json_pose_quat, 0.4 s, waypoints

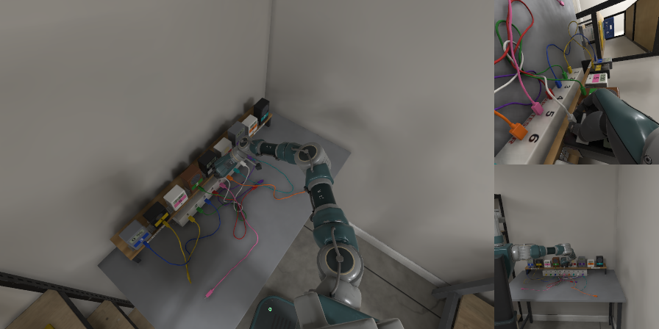R 581 -486 125, 59 -10 -80, 19 98 2, 0, tips 16 39 124, 18 60 126, 7 45 63, -10 43 56, -22 42 51. Base. Camera 218 24 1119, 21 -51 -83, -92 -39 0
{"arm": {"position": [0.581, -0.486, 0.125], "rotation": [0.317, 0.093, 0.944, -0.020], "gripper": 0.000, "thumb": [0.016, 0.039, 0.124], "index": [0.018, 0.060, 0.126], "middle": [0.007, 0.045, 0.063], "ring": [-0.010, 0.043, 0.056], "little": [-0.022, 0.042, 0.051]}, "base": [0.000, 0.000, 0.000]}

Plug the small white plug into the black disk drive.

{"arm": {"position": [0.583, -0.484, 0.126], "rotation": [0.318, 0.092, 0.943, -0.019], "thumb": [0.018, 0.057, 0.117], "index": [0.019, 0.041, 0.118], "middle": [0.007, 0.044, 0.063], "ring": [-0.010, 0.043, 0.055], "little": [-0.021, 0.042, 0.051]}}
